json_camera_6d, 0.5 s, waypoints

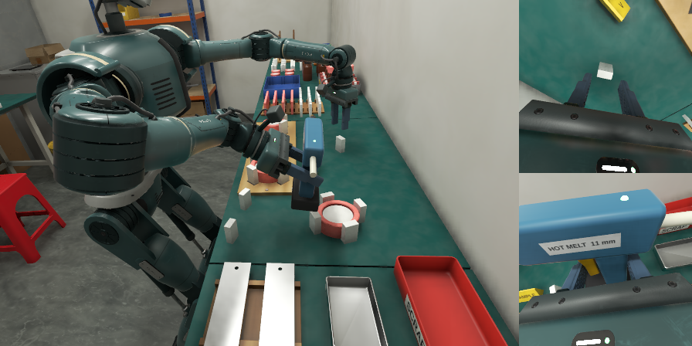R 116 -3 629, 90 41 14, -11 53 -84, 58. L 266 -165 1001, 10 85 51, -38 -44 81, 46. Base. Camera 513, -8 -85 -52
{"right": {"position": [0.116, -0.003, 0.629], "rotation": [0.422, -0.744, -0.518, -0.108, 0.527, -0.843], "gripper": 0.058}, "left": {"position": [0.266, -0.165, 1.001], "rotation": [-0.921, 0.271, -0.279, -0.377, -0.444, 0.813], "gripper": 0.046}, "base": [0.000, 0.000, 0.000]}

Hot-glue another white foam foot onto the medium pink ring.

{"right": {"position": [0.116, -0.004, 0.628], "rotation": [0.421, -0.743, -0.520, -0.108, 0.528, -0.842], "gripper": 0.055}, "left": {"position": [0.272, -0.103, 1.040], "rotation": [-0.917, 0.276, -0.288, -0.387, -0.441, 0.810], "gripper": 0.046}, "base": [0.000, 0.000, 0.000]}
